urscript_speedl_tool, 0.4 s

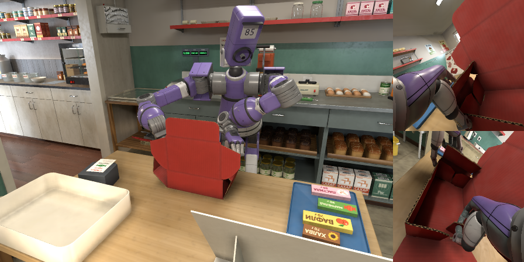R -96 536 949, -6 100 3, 72 7 -69, 0, tips 18 35 105, 20 50 104, 7 46 61, -10 43 55. L 133 483 930, -2 88 -48, -22 46 86, 68, tips 15 9 122, 15 -104 124, 6 -44 74, -10 -40 66. Base. Camera 580, -1 34 94, 100 3 0

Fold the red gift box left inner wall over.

speedl(in_tool([0.000, 0.000, 0.000, 0.00, 0.00, 0.00]), a=5) # right
rq_move(255) # right
set_thumb([0.000, 0.000, 0.000]) # right
set_index([0.000, 0.000, 0.000]) # right
set_middle([0.000, 0.000, 0.000]) # right
set_ring([0.000, 0.000, 0.000]) # right
speedl(in_tool([0.028, 0.005, 0.026, -0.46, 0.23, 0.49]), a=5) # left
rq_move(76) # left
set_thumb([0.000, 0.000, 0.000]) # left
set_index([0.000, 0.000, 0.000]) # left
set_middle([0.001, -0.001, 0.002]) # left
set_ring([0.000, 0.000, 0.000]) # left
set_base([0.000, 0.000, 0.000])
